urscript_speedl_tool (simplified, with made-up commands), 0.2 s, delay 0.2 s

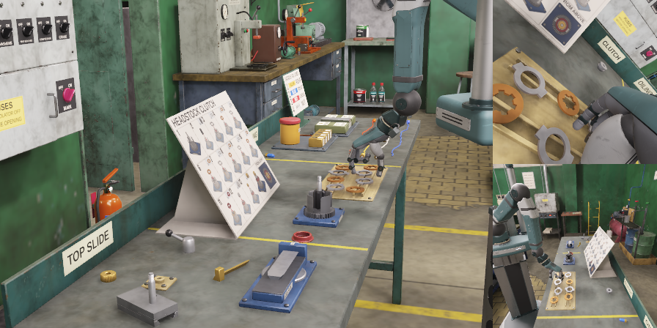R 332 502 1828, 5 100 8, -86 0 50, 41, tips 15 9 124, 15 85 125, 7 44 74. Base. Camera 543, -1 25 97, 100 2 0

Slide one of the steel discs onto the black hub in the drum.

speedl(in_tool([0.001, -0.001, 0.010, 0.00, 0.00, 0.00]), a=5)
rq_move(147)
set_thumb([0.000, 0.000, 0.000])
set_index([0.000, 0.000, 0.000])
set_middle([0.000, 0.000, 0.000])
set_base([0.000, 0.000, 0.00])
